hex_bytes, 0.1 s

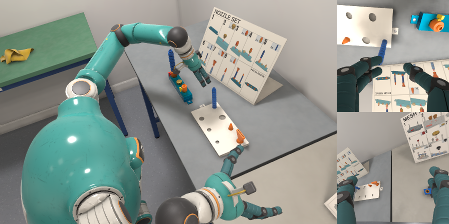R 113 557 299, 69 50 53, 34 42 -84, 126, tips 0 -75 146, 12 74 147, -12 74 147. L 37 718 855, 32 94 11, -37 2 93, 38, tips 0 28 145, 12 -27 146, -12 -27 146. Base. Camera 885, -10 72 69, 99 14 0

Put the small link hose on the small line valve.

8008008008008008000008008008008008008008008008007C87958AD7E480D80AB34800800800800800800800800800800800800
